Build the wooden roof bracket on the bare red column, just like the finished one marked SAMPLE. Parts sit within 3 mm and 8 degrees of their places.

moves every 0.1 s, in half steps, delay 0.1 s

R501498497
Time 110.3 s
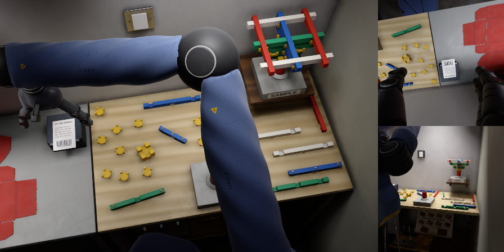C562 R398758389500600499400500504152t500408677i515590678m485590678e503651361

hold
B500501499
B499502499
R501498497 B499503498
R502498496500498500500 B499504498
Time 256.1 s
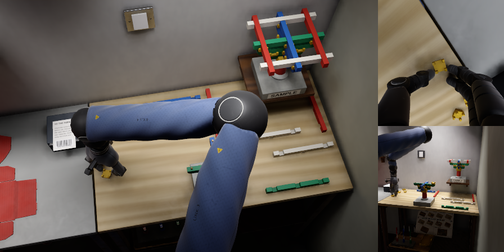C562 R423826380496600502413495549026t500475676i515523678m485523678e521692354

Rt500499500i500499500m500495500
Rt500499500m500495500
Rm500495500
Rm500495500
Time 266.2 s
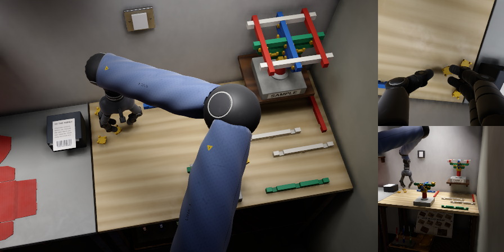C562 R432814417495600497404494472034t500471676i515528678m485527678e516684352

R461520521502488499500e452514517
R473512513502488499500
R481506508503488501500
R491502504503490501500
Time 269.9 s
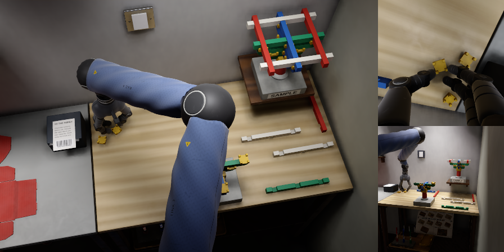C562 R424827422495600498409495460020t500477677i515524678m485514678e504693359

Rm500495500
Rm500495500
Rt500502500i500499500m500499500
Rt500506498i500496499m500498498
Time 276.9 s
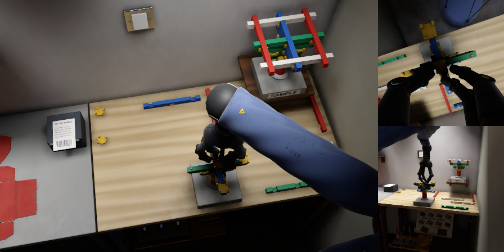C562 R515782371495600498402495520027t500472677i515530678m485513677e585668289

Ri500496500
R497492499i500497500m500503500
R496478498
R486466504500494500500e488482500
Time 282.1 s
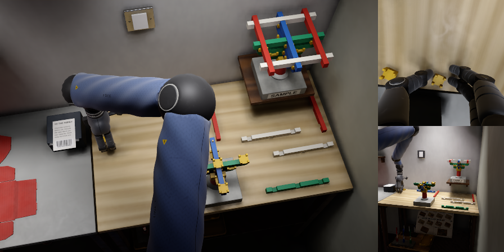C562 R419827408501600495525495403034t500471677i515528678m485527678e492679356

Rt500504500i500496500m500497500
Rt500505500i500495500m500496500
Rt500505500i500495500
Rt500505500i500495500m500496500
Rt500505500i500495500m500496500
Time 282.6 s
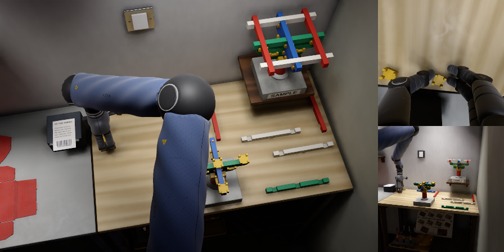C562 R419827408501600495525495403025t500476677i515523678m485524678e492680356

Rt500505500i500495500m500496500
Rt500499500i500495500m500501500
Ri500495500
Ri500495500
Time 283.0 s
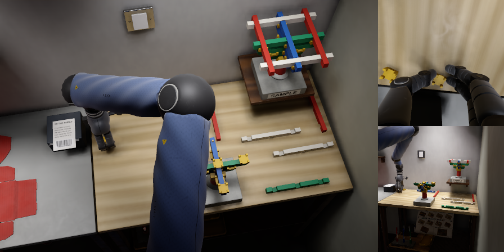C562 R419826408501600495525495403021t500477677i515518678m485524678e492680356

Ri500495500
Rt500501500i500495500
Ri500495500
Ri500495500
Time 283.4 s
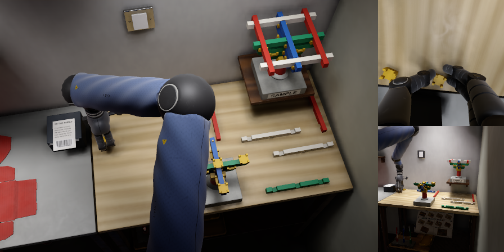C562 R419827408501600495525495403019t500477677i515512678m485524678e492680356

Rt500502500i500499500m500499500
Rt500505498i500498498m500496499
Rt500506498i500497498m500495499
hold
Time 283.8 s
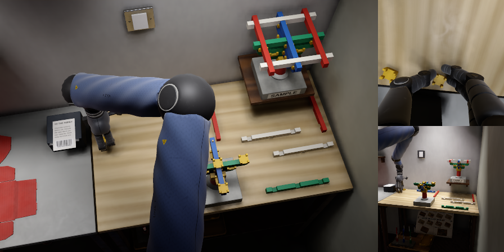C562 R419827408501600495525495403015t500479676i515509677m485524678e492680356

Rm500495499
hold
hold
R498480497
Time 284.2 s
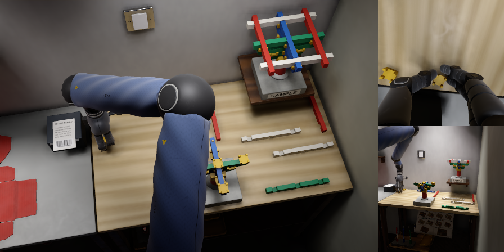C562 R419827408501600495525495403013t500480676i515507676m485524678e492680356

R502462496e502476489
R525454491500498500500e521466481
R552456485500494500500e545464478
R573452481500494500500e562460471
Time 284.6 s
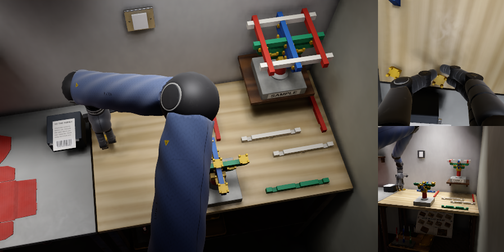C562 R423819407501600495526495404013t500480676i515506676m485524678e494674353

R582448480500494500500e566458466
R585446480500494500500e568458461
R585446480499494498500e564458459
R584448479497494499500e561460458
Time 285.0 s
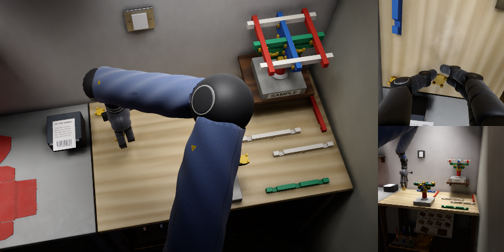C562 R441809403501600496531496405013t500480676i515506676m485524678e509664345

R583448482497494499500
R586448482499496498500
R585450480499496498500
R586448482499494498500e577490457
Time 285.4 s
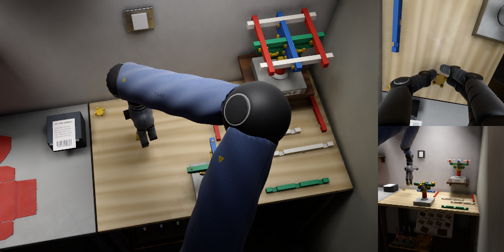C562 R460798399501600496534495406013t500480676i515506676m485524678e523655334

R586452482499494498500e577496457
R589454483499494498500e569492453
R585454480499494498500e573504455
R588454481499494498500e572504453
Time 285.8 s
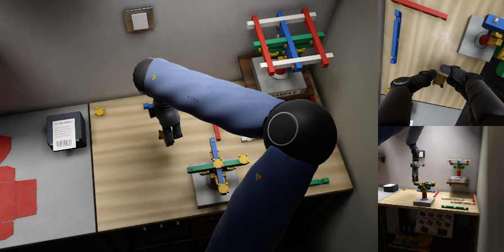C562 R479788395501600496539495408013t500480676i515506676m485524678e539652323

R591458482499494498500t500503499m500494498e561498451
R591460482499494498500e568512454
R588466481499494498500e566516455
R582476483499494498500
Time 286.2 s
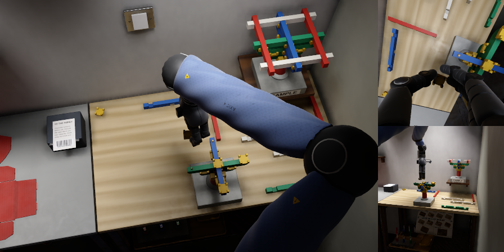C562 R499779391501600496543496410013t500480676i515506676m485524678e555652311

R568486484499494498500
R550496489499496498500
R535504492499496498500
R519508497499494498500
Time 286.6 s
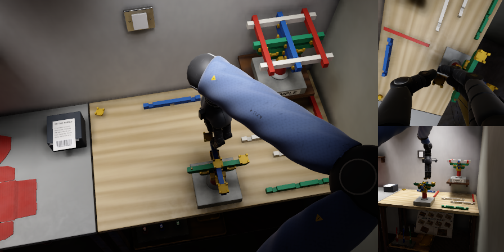C562 R513778388501600495546495412013t500480676i515506676m485524678e564653303

R508506497501494497500
R501502497
hold
hold
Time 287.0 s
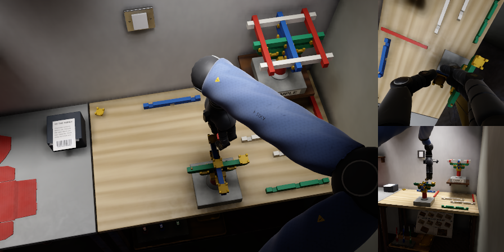C562 R515779387503600495549495413013t500480676i515506676m485524678e566654302

R497498499
hold
hold
hold
hold
hold
R496496498
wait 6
R498498501498498501500
R499502503496496501500
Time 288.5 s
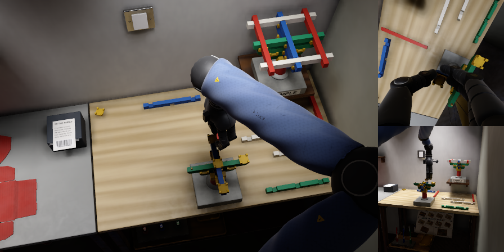C562 R515779387502600495549495413013t500480676i515506676m485524678e565654302

R498508504494496502500
R497510502
R499508498
R499504498
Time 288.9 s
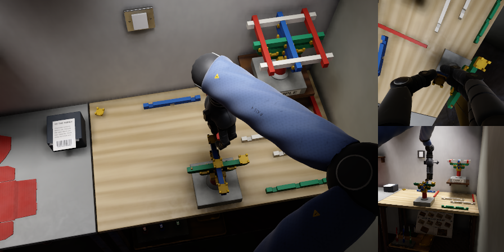C562 R515781388501600492551492414013t500480676i515506676m485524678e564655305

R499502498
hold
hold
hold
